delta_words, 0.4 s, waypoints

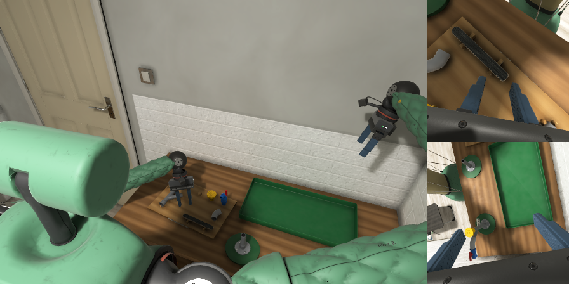R 517 607 783, -36 93 -6, 37 20 91, 110. L -155 1005 881, 13 88 -45, -99 12 -6, 40. Camera 1854, -1 59 80, 100 2 0

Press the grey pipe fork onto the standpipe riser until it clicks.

R right 0 L left 90 down 2 away 71 tipaway 10 cw 24 tipleft 3
